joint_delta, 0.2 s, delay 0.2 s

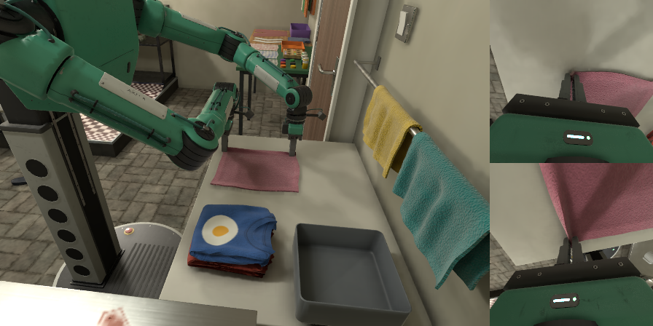R joints 52 -11 -89 80 52 -96 89, 396 200 15, -1 -9 -100, 1 -100 9, 5. L joints 65 35 -87 78 75 -72 45, 647 205 15, 1 -8 -100, 1 -100 8, 5. Torso joints 685. Base. Camera 561 -734 571, -8 83 -55, 99 11 3

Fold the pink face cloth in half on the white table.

R498504498503499502500495 L498499499500499502501495 B500500500
